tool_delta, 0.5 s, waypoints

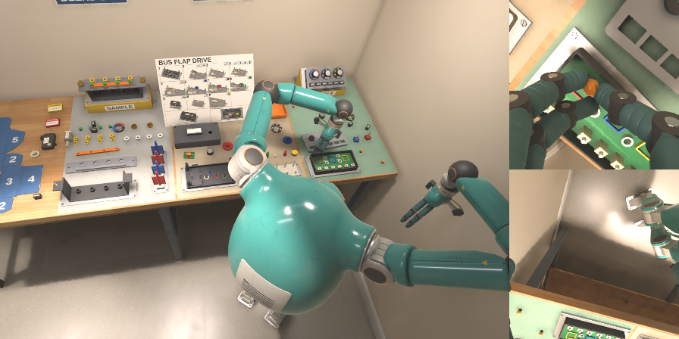R 640 972 506, 0 100 -1, -83 0 -55, 126, tips 0 -75 146, 12 74 147, -12 74 147. L 379 1138 879, -12 99 -5, 62 11 78, 0, tips 0 9 145, 12 -13 147, -12 -3 145. Base. Camera 1217, 7 83 55, 100 -8 0

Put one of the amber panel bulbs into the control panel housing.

R500500500500500500500 L470519515498502522500t500494498i500511496m500500499 B500500500
